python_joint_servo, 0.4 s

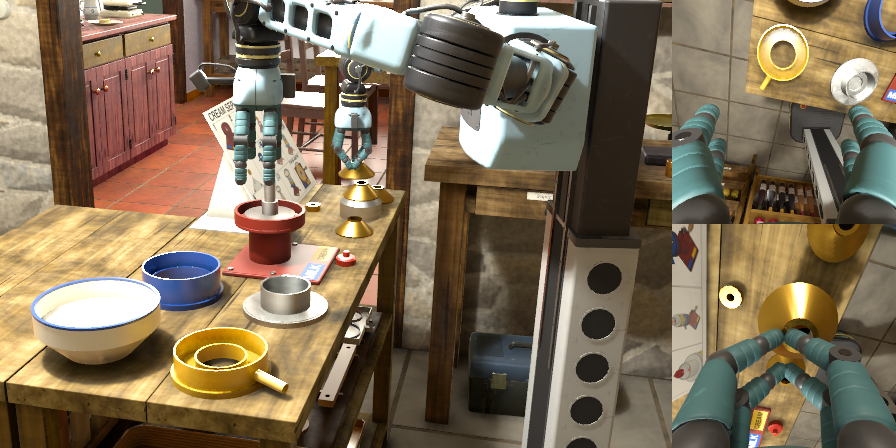R joints 76 108 -96 117 -95 71 7, 304 -489 130, 1 -1 -100, -100 -5 -1, 0, tips 19 -7 130, 19 7 131, -19 6 130, -19 -4 131. L joints 114 62 -100 106 104 -98 135, 447 272 329, 0 0 -100, 0 -100 0, 112, tips 19 66 131, 19 -66 131, -19 -66 131, -19 66 131. Torso joints 692. Base. Camera 342 1397 631, 0 -94 -33, -100 0 2
right.servo_j([1.329, 1.886, -1.671, 2.037, -1.663, 1.236, 0.115])
right.gripper.move(0.000)
right.move_thumb(0.019, -0.007, 0.130)
right.move_index(0.019, 0.007, 0.131)
right.move_middle(-0.019, 0.006, 0.130)
right.move_ring(-0.019, -0.004, 0.131)
left.servo_j([1.996, 1.079, -1.740, 1.857, 1.822, -1.713, 2.351])
left.gripper.move(0.112)
left.move_thumb(0.019, 0.066, 0.131)
left.move_index(0.019, -0.066, 0.131)
left.move_middle(-0.019, -0.066, 0.131)
left.move_ring(-0.019, 0.066, 0.131)
torso.move(0.692)
base.move(0.000, 0.000, 0.000)

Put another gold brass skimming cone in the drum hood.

right.servo_j([1.320, 1.913, -1.680, 2.114, -1.681, 1.230, 0.167])
right.move_thumb(0.019, 0.009, 0.121)
right.move_index(0.019, -0.021, 0.114)
right.move_middle(-0.019, -0.019, 0.114)
right.move_ring(-0.019, 0.022, 0.114)
